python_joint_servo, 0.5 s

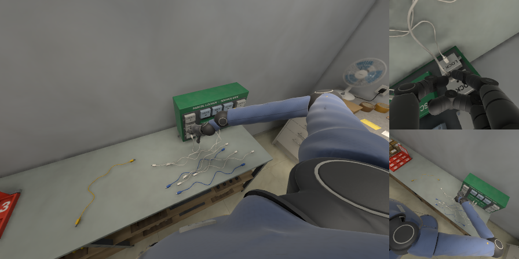R joints 65 64 -96 123 -28 -50 62, 732 -293 197, 67 8 -74, 39 81 44, 0, tips 0 -23 168, 15 3 172, -15 -25 119. Torso joints 931. Base. Head -24 47. Camera 130 -41 926, 62 -27 -73, -40 -92 0
arm.servo_j([1.141, 1.111, -1.669, 2.143, -0.487, -0.881, 1.077])
arm.gripper.move(0.000)
arm.move_thumb(0.000, -0.023, 0.168)
arm.move_index(0.015, 0.003, 0.172)
arm.move_middle(-0.015, -0.025, 0.119)
torso.move(0.931)
base.move(0.000, 0.000, 0.000)
head.move(-0.412, 0.819)

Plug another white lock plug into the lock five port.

arm.servo_j([1.140, 1.101, -1.664, 2.124, -0.489, -0.874, 1.074])
arm.move_thumb(0.000, -0.013, 0.164)
arm.move_index(0.015, -0.013, 0.163)
